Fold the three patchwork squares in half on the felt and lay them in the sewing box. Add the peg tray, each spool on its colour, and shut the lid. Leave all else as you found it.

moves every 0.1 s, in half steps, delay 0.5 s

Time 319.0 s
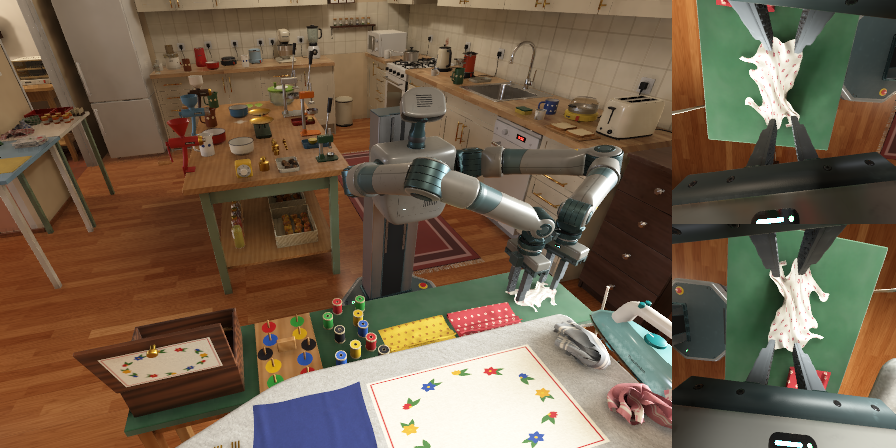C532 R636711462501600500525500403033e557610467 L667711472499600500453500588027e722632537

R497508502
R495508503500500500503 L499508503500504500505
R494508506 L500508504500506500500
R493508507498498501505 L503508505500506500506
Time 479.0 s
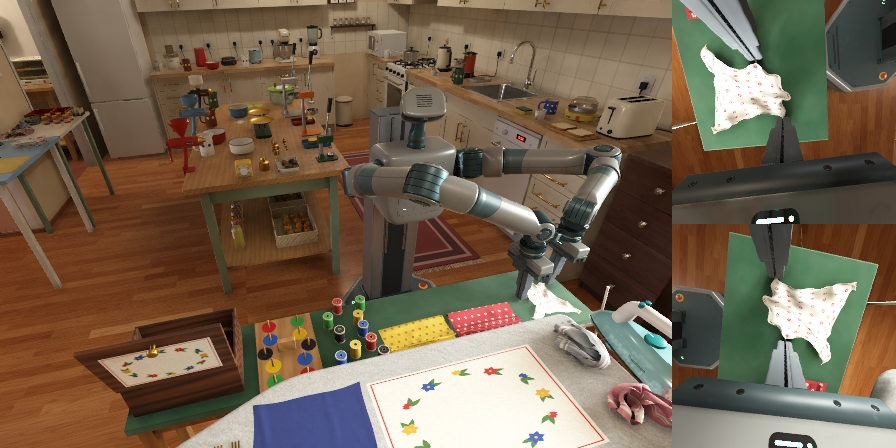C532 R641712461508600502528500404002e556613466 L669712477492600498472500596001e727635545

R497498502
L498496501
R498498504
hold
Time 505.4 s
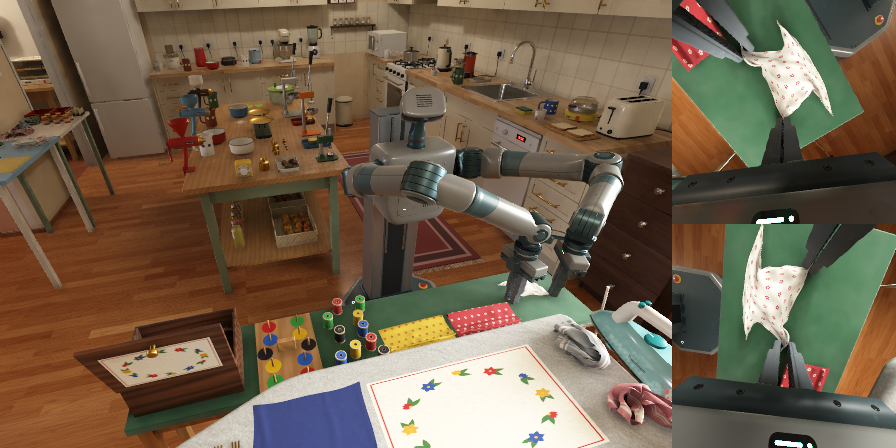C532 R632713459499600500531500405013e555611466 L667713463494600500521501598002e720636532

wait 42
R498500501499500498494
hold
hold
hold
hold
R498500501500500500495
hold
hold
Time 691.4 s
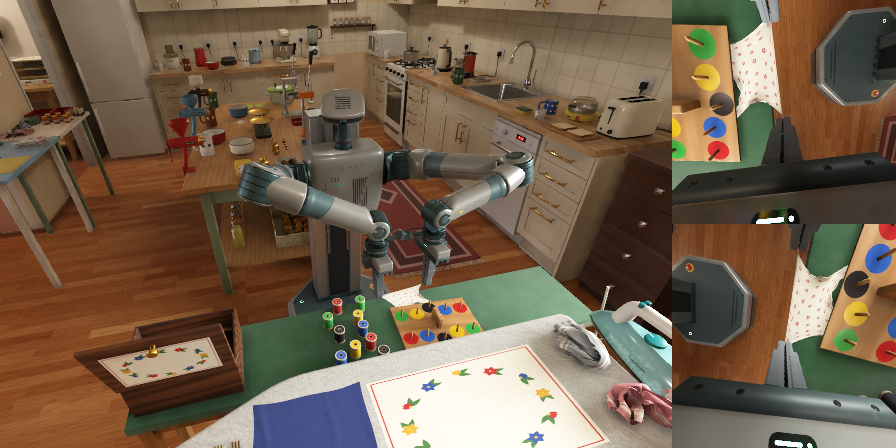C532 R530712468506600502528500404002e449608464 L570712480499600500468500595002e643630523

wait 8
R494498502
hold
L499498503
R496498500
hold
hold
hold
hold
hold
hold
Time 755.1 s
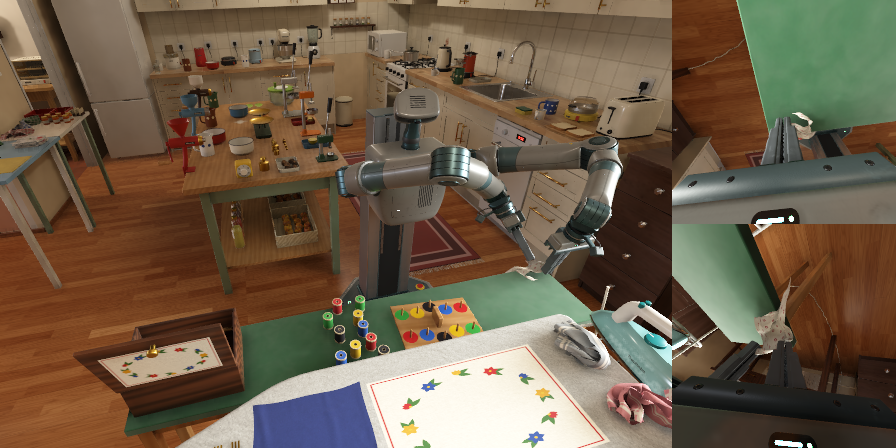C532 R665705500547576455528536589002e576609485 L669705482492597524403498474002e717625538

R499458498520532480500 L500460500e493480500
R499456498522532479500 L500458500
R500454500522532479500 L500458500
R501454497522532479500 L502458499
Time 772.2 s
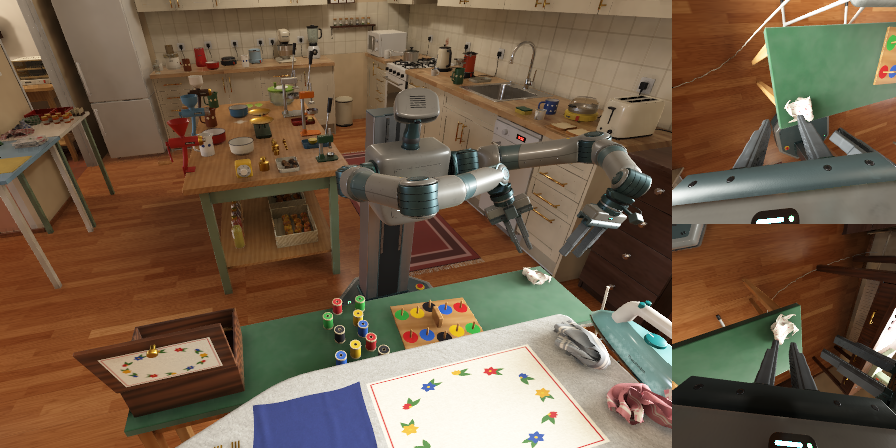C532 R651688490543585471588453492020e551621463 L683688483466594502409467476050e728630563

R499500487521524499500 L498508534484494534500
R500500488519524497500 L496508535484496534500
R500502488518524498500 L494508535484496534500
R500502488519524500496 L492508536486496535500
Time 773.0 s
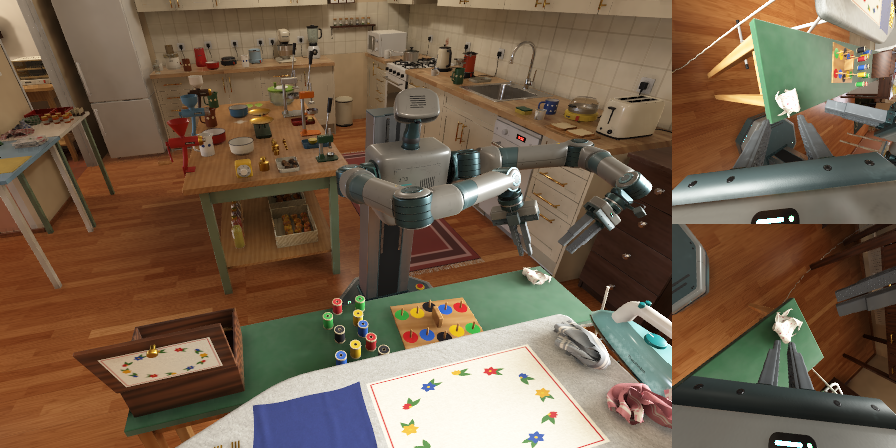C532 R650688485538591482579459456014e548627460 L685689494434573483429432482050e733646590

R503502493517526504500 L480512532491500539500
R503502493517524504503 L479512530490500537500
R501500497511518502503 L483508522492500529500
R499500498506510501496
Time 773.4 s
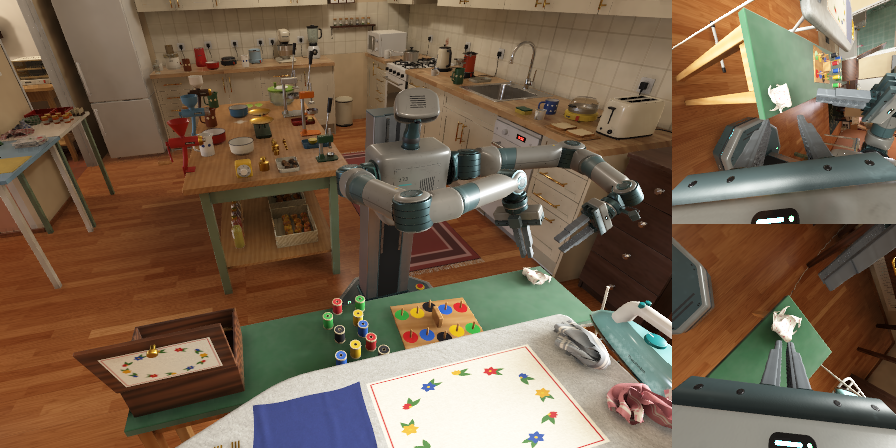C532 R650689483535593487572464441009e548629459 L684691499421557476444418487050e733651600

R498498501503504501500 L494500506
hold
hold
hold
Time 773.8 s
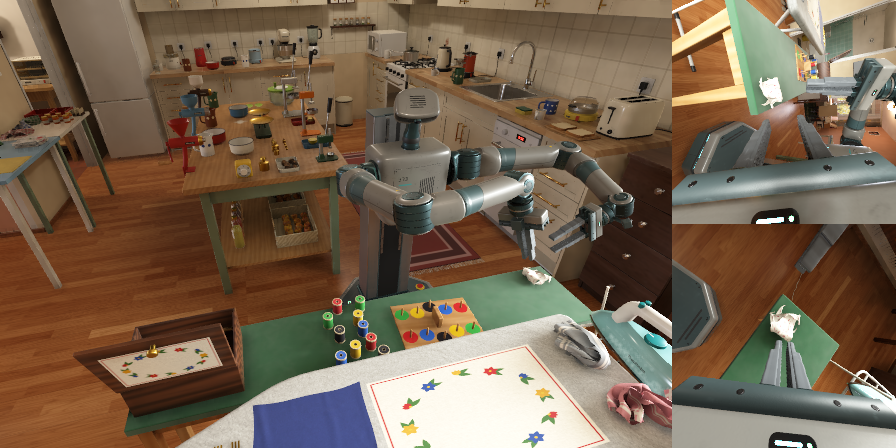C532 R651690482532594491564472428012e549631459 L681694504411538474463407492050e732654606

hold
Le500506493
hold
hold
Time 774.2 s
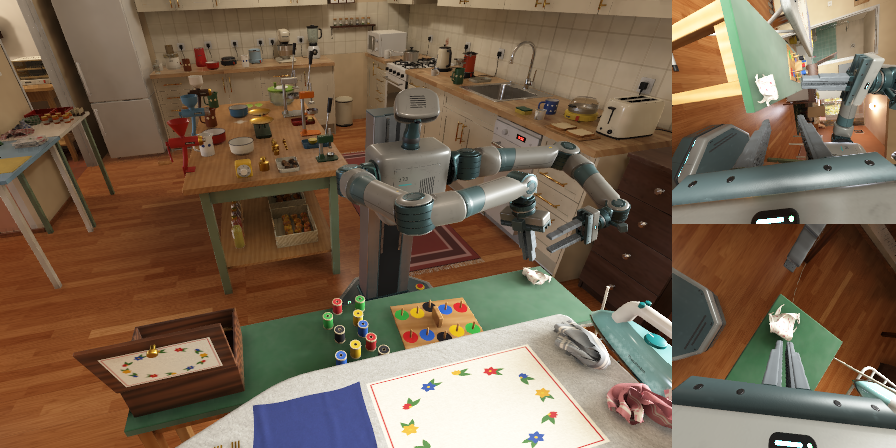C532 R651690481531595493561475425007e549631459 L680694505409531473470405494050e732655607

Le501504494
hold
Le501504494
Le501502494
Le500500493
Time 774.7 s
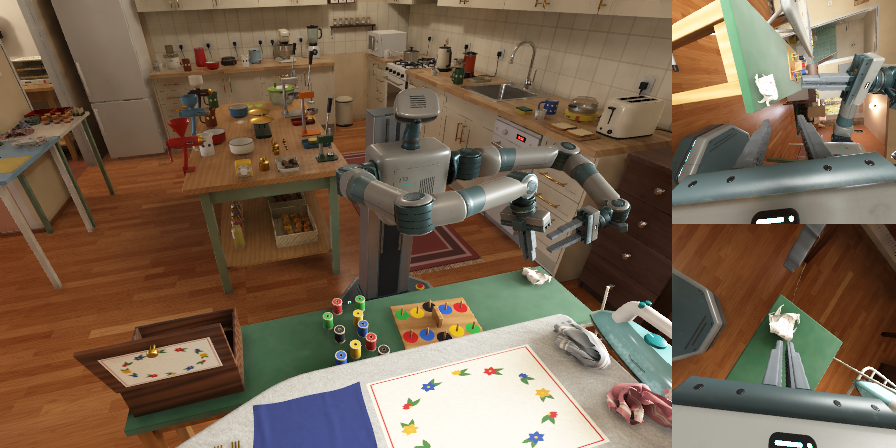C532 R651690481531595493561475425007e549631460 L680694505409531473470405494050e732655607

Le500502493
Le500502493
Le500502493
Le500502493
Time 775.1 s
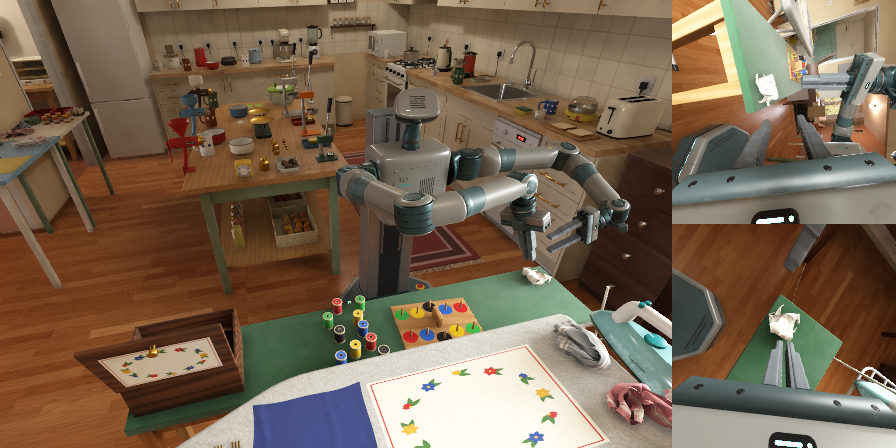C532 R651690481531595493561475425007e549631460 L680694505409531473470405494050e732656607

Le501502494
Le501502494
Le501502494
Le498500494
Le500502493
Le500502493
Le500502493
Le500502493
Le500502493
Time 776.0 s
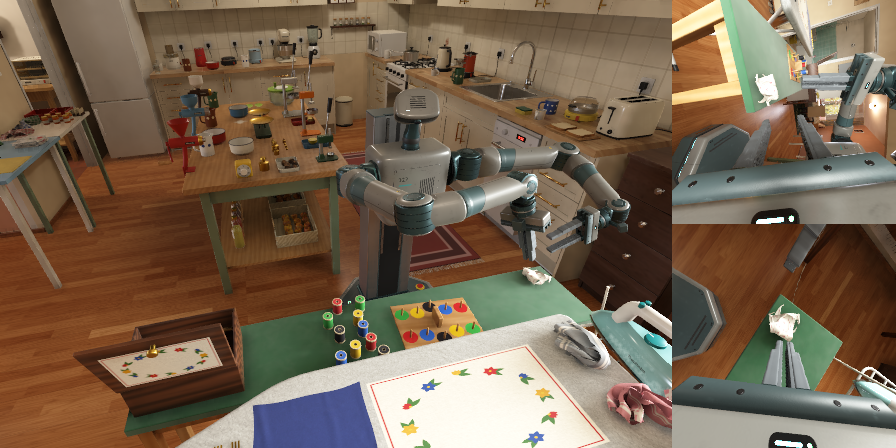C532 R651690481531595493561475425007e549632460 L680694505409531473470405494050e732656607

Le500502493
Le500502493
Le500502493
Le500502493
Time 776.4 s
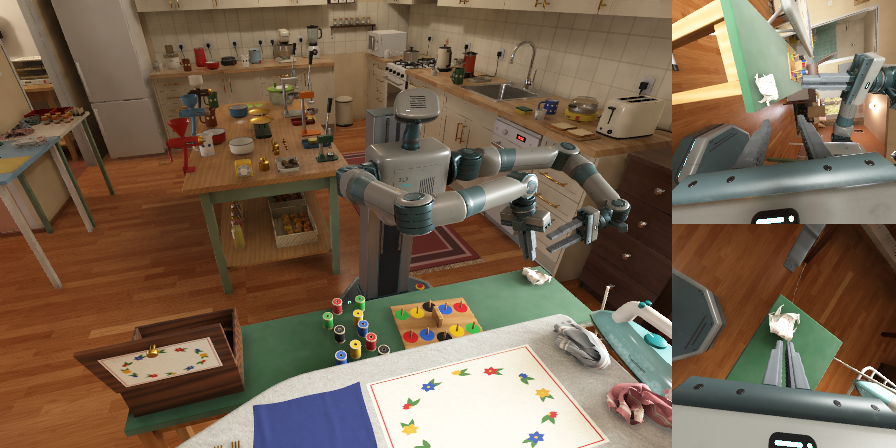C532 R651690481531595493561475425007e549631460 L680694505409531473470405494050e732656607

Le500502493
Le500502493
Le500502493
Le498506494
Le498506494
hold
Le499530498
Le499526498
Re503498501 Le498542501
L497496502e496574505
R498498501503504501500e504494500 L494490506499500506500e485642510
R500502500508512502500e511502498 L486492516496500517500e444764505
R505500497511520502503 L481492526493500530500e411822505
R507506496514524503503 L482518540492496543500e394848523
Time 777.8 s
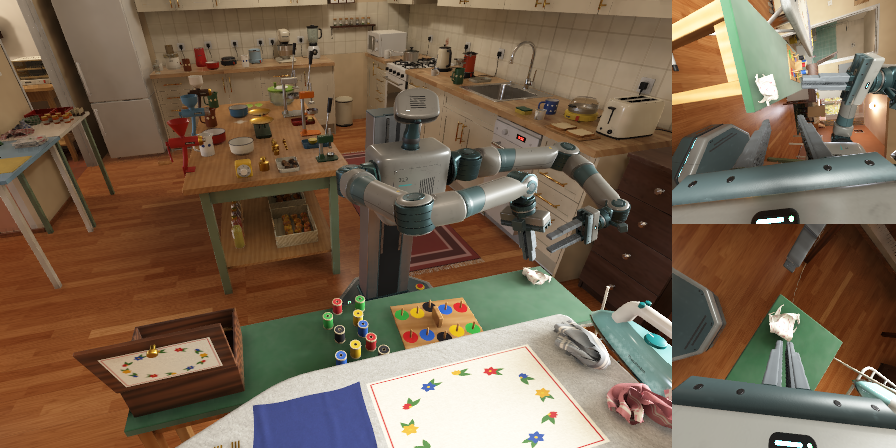C532 R651690481531595493561475425007e549632460 L680694505409531473470405494050e732656607

R510506496517524504503 L495542555491488553500
R511504498517524504497 L512556571493480559500
R511502498514522503491 L524564579495474560500
R509502499511520502500 L530568581497470554500
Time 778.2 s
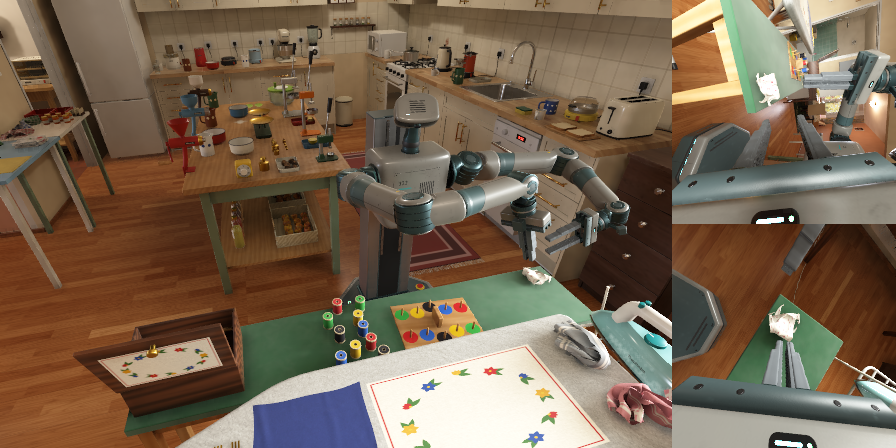C532 R651690481530595494559476423007e549631460 L678694505408531476469405494050e732661605

R512504500511518502500 L523568573500470545500
R514504500511516502500 L504564554
R517506501509516504500 L471550525
R519506500509514504500 L434530492500494507500
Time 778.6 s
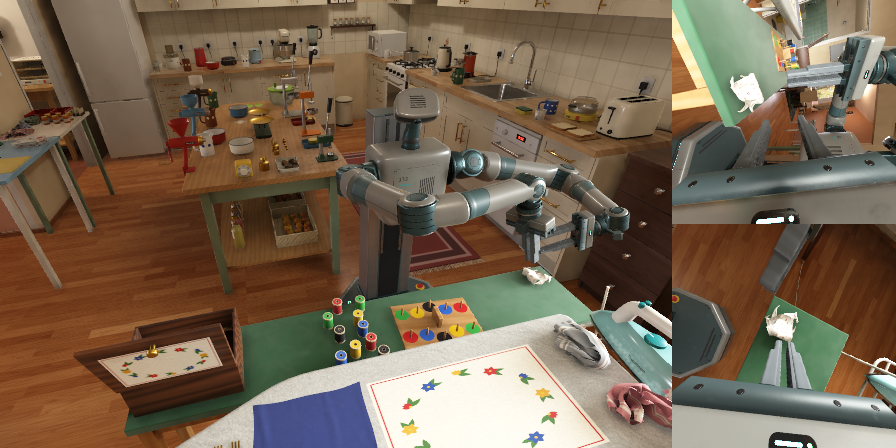C532 R653691480527596498549485414009e552632460 L667692501404523487476403500050e731678595

R521508499509514504500 L412520473
R522508500508512502500 L406516467
R520506502507510503500 L415512471
R517504504504508502500 L428508477
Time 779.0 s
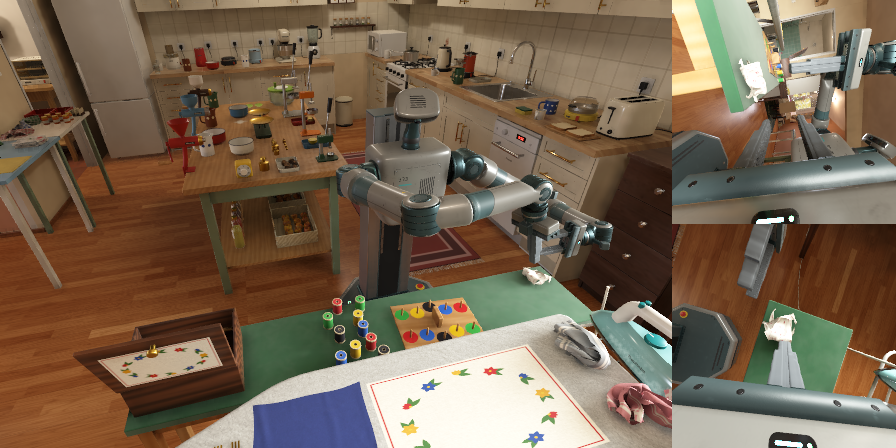C532 R655692480525597502539491408000e555634461 L668700509403502477498400500050e716710607

R511502502 L450504484
L471502492
L486500497
hold
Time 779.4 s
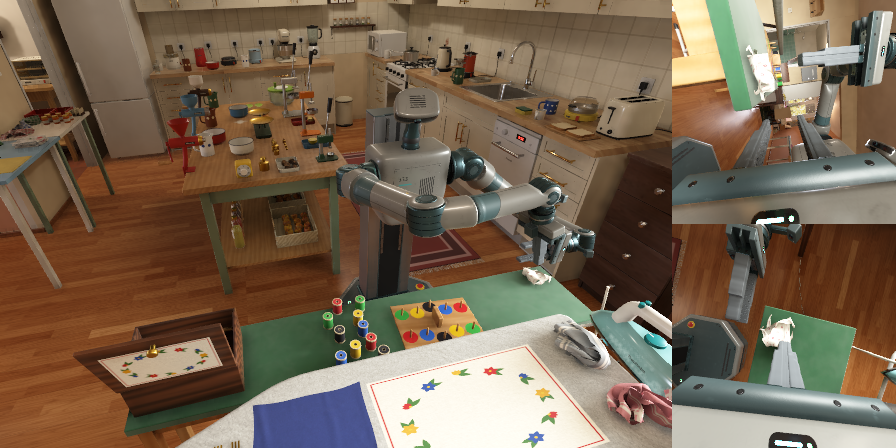C532 R659693480524597505532497405000e559635463 L657705506403499474501400500050e709720607

hold
hold
R501504502 L499498498
R506512501 L497500495
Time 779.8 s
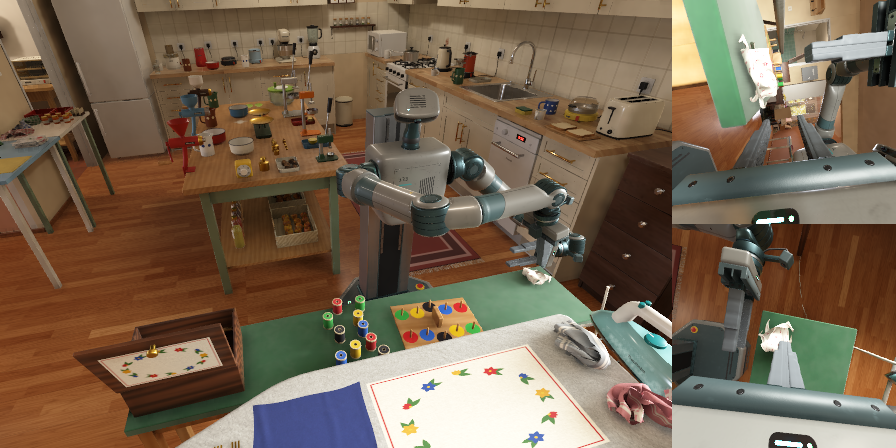C532 R662694480523597506529500404000e562636464 L647706503403499474501400500050e707723604

R510522501 L495500489
R513532501 L495502484
R513538501 L494500483
R511540502 L494500483
R507536500 L495500484
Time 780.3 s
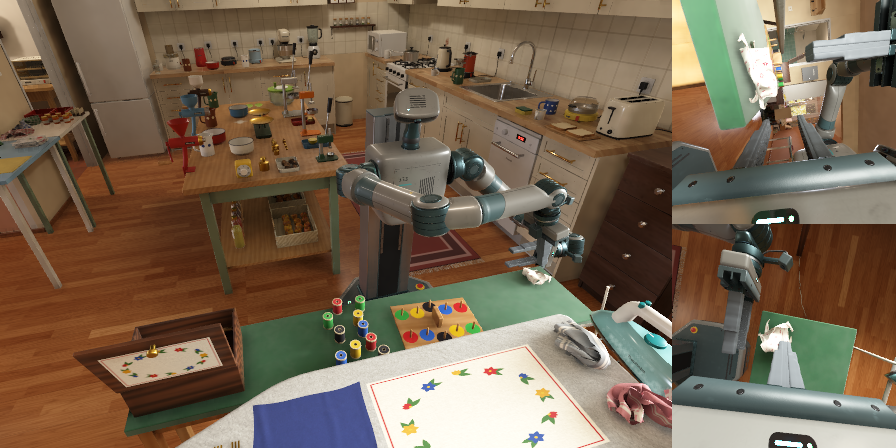C532 R662694480523597506529499404000e562636464 L647706503403499474501400500050e707723603

R503534501 L496500486
R500532500 L495500489
R498532501 L496500490
R498528504 L496498493
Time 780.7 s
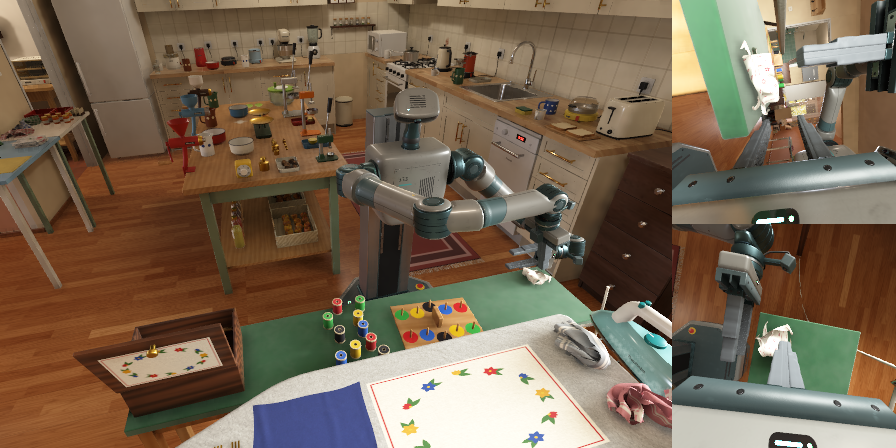C532 R664699480523597506529500404000e564639465 L647707500403499474501400500050e707724601

R498526504
R497520502
R498514501 L497498499
R498510501
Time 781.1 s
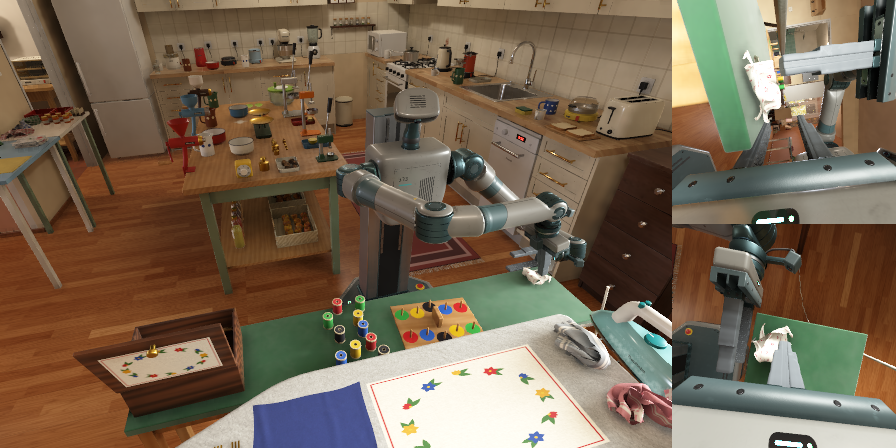C532 R665705480523597506529500404000e565642465 L646707498403499474501400500050e706725598

R498508501
R498508501
hold
hold
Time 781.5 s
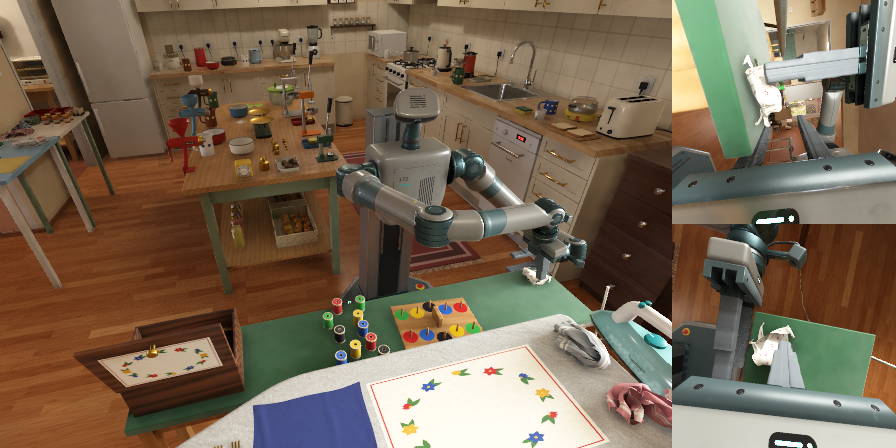C532 R665710480523597506529499404000e565645465 L646707497403499474501400500050e706725597

hold
hold
R498500504
R496500505
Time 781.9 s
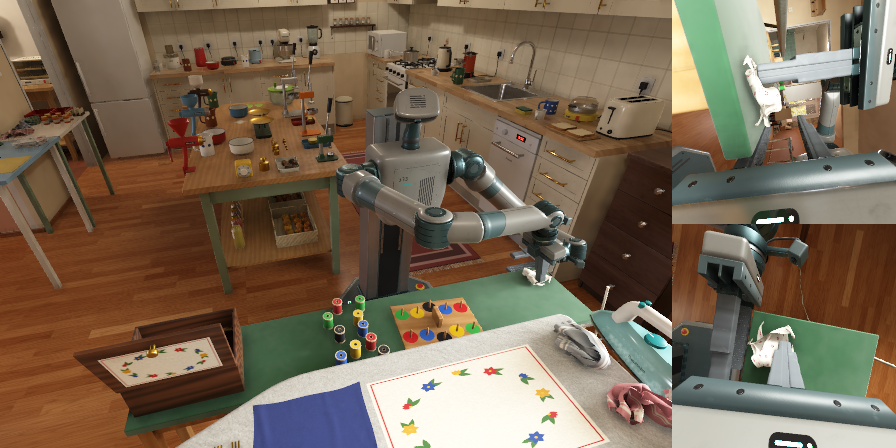C532 R665712480523597506529499404000e565646465 L646707497403499474501400500050e706725597

R496500509
R494500513
R494500516
R494500516
R494500516
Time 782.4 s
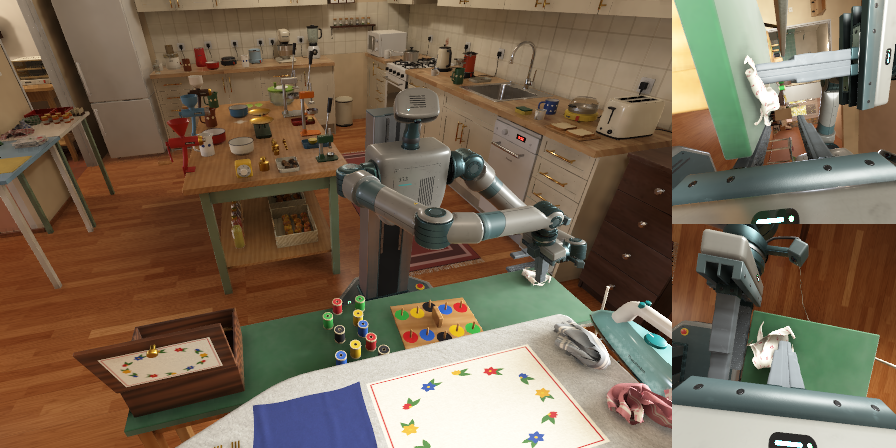C532 R665712480523597506529499404000e565646465 L646707497403499474501400500050e706725597

R494500516
R492500514
R495500510
R495500508
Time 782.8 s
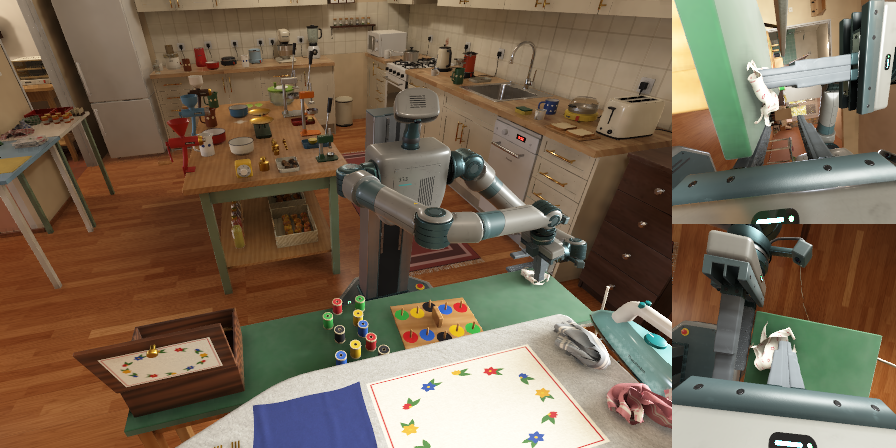C532 R665712482523597506529499404000e565646465 L646707497403499474501400500050e706725597

hold
hold
hold
R499500498
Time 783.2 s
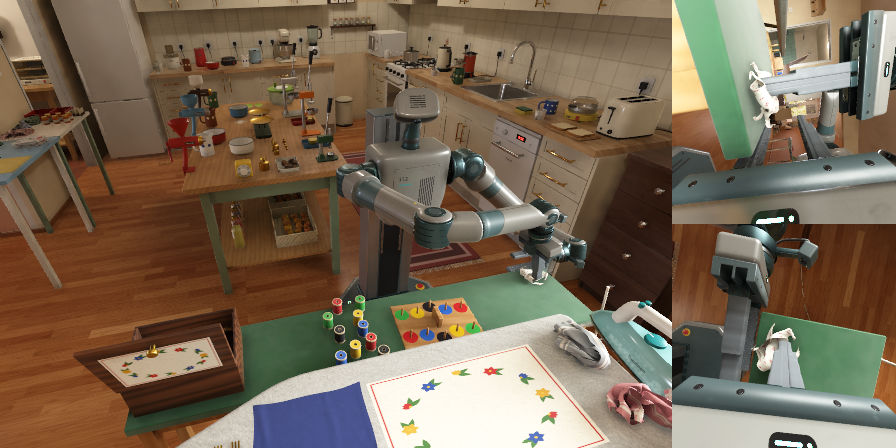C532 R664712484523597506529499404000e564646464 L646707497403499474501400500050e706725597

R500500496
R501500487
R503500482
R503500479
R503498482
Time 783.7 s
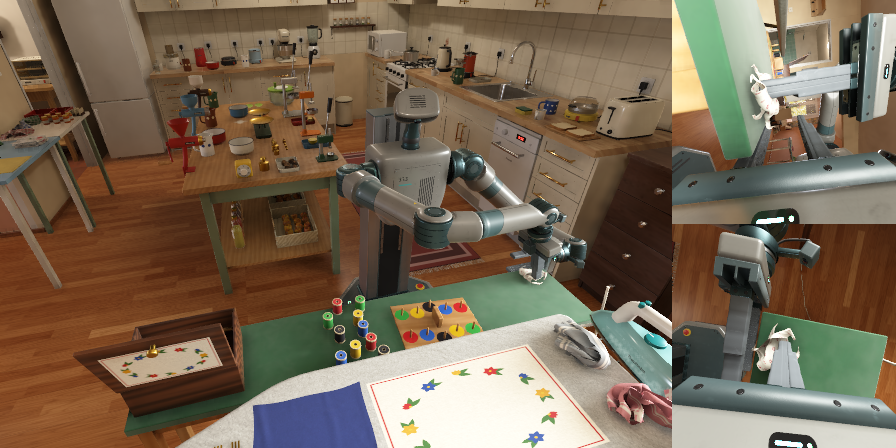C532 R664712484523597506529499404000e564646464 L646707497403499474501400500050e706725597

R500490488
R497478492498500501500
R493464497
R492454498499500503500
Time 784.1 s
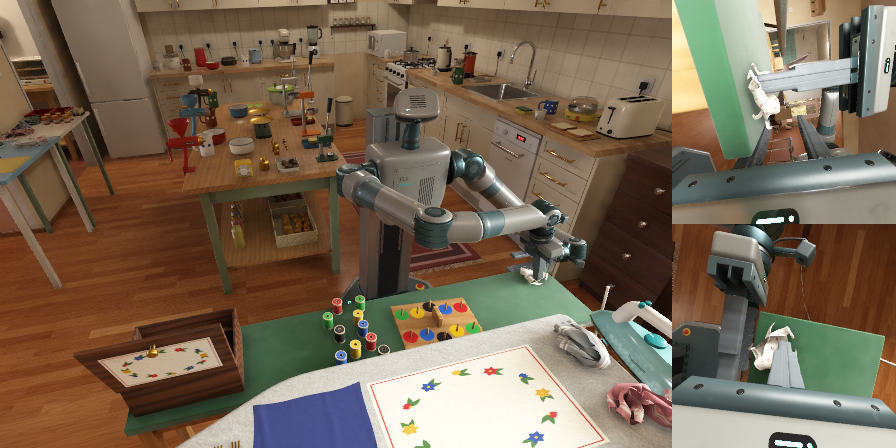C532 R664712482523597506529500404000e565646465 L646707497403499474501400500050e706725597

R486454497499500506500
R482460497
R476470496499500506500
R473478496499500506500
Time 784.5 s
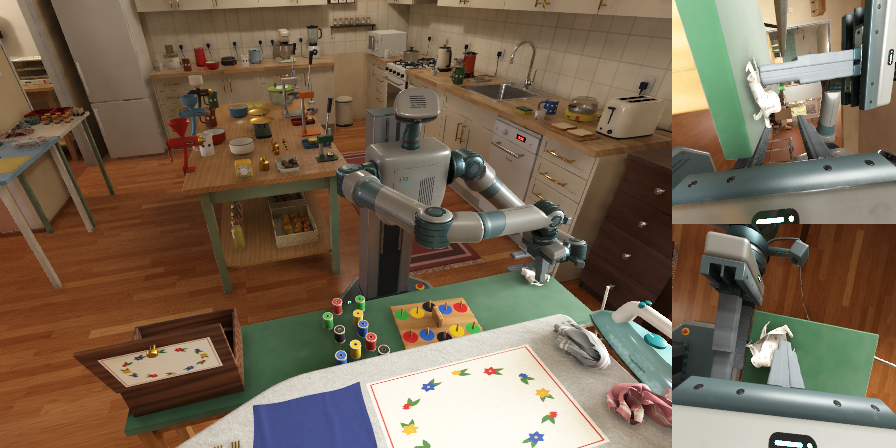C532 R665711480522597506529499404000e565646465 L646707496403499474501400500050e706725597

R475492497499500506500
R478504500499500506500
R484516501
R488522500
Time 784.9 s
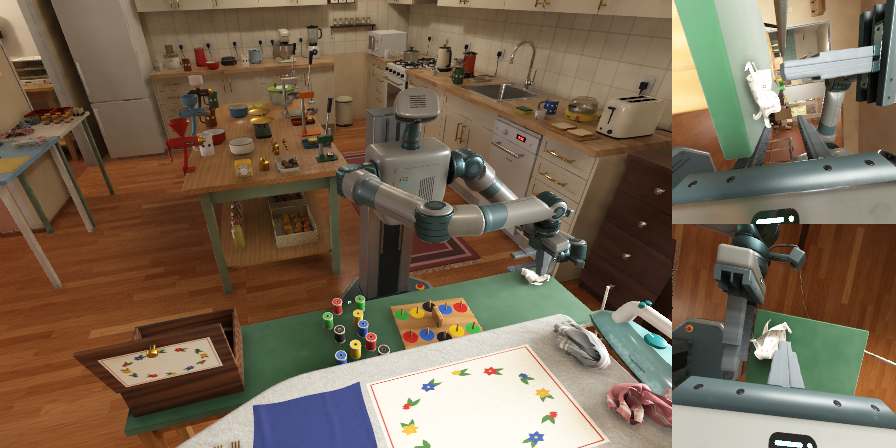C532 R663704480520598506529500404000e565641465 L646707497403499474501400500050e706725597

R491524501498500501500
R494524502
R497524502
R499526503
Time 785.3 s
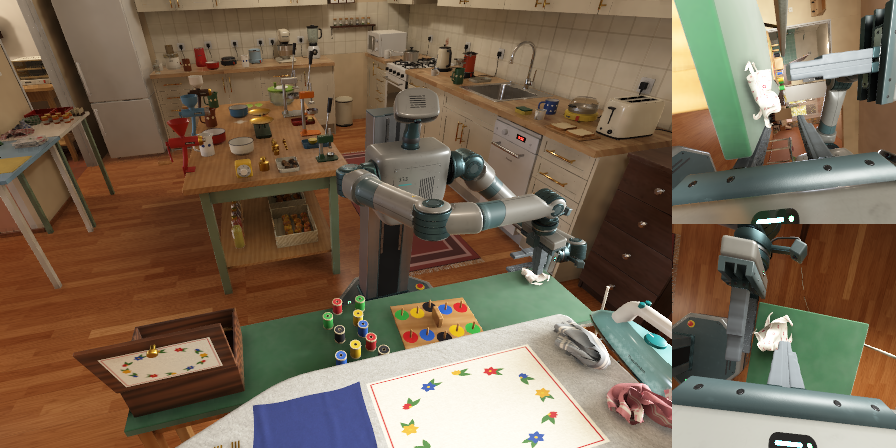C532 R659703479517598505529500404000e563639464 L646707497403499474501400500050e706725597

R499524503
R498522501
R498518501
R498512501
